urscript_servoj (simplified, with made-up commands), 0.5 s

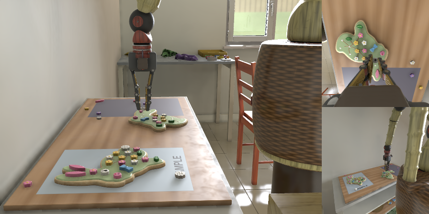R joints -6 29 40 89 1 22 -110, 563 62 71, 0 1 -100, 90 43 1, 16. Torso joints 368. Base. Camera 118 1092 353, 33 -91 -25, -94 -34 -1
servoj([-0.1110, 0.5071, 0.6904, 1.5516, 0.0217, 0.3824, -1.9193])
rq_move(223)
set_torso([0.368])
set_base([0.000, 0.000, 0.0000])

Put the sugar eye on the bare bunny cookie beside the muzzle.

servoj([-0.1017, 0.5236, 0.6848, 1.5321, -0.0018, 0.3895, -1.9847])
rq_move(230)
set_base([0.000, 0.000, 0.0001])
